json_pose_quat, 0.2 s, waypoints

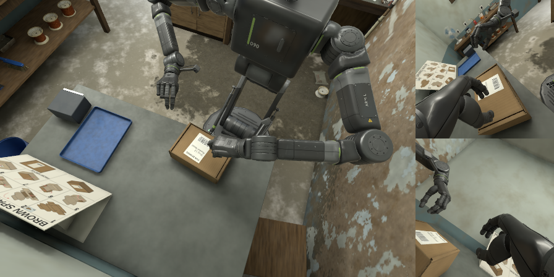R 390 -214 169, 76 41 -50, 44 23 87, 30, tips 15 24 124, 24 69 125, 6 70 125, -10 40 66, -21 39 60. L 434 49 149, 1 -6 -100, -9 99 -6, 36, tips 15 -22 124, 23 -73 126, 6 -73 125, -10 -40 66, -22 -39 59. Base. Camera 725 131 900, -37 -19 -91, -53 85 4
{"right": {"position": [0.390, -0.214, 0.169], "rotation": [0.254, 0.445, 0.743, 0.431], "gripper": 0.030, "thumb": [0.015, 0.024, 0.124], "index": [0.024, 0.069, 0.125], "middle": [0.006, 0.070, 0.125], "ring": [-0.010, 0.040, 0.066], "little": [-0.021, 0.039, 0.060]}, "left": {"position": [0.434, 0.049, 0.149], "rotation": [0.003, -0.047, 0.998, -0.031], "gripper": 0.036, "thumb": [0.015, -0.022, 0.124], "index": [0.023, -0.073, 0.126], "middle": [0.006, -0.073, 0.125], "ring": [-0.010, -0.040, 0.066], "little": [-0.022, -0.039, 0.059]}, "base": [0.000, 0.000, 0.000]}

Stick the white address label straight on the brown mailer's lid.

{"right": {"position": [0.390, -0.214, 0.170], "rotation": [0.255, 0.444, 0.742, 0.432], "thumb": [0.015, 0.025, 0.124], "ring": [-0.010, 0.041, 0.066], "little": [-0.021, 0.039, 0.059]}, "left": {"position": [0.420, 0.000, 0.135], "rotation": [-0.002, -0.013, 1.000, -0.009], "gripper": 0.038, "thumb": [0.015, -0.020, 0.124], "index": [0.023, -0.074, 0.126], "middle": [0.006, -0.073, 0.126], "little": [-0.022, -0.039, 0.060]}}
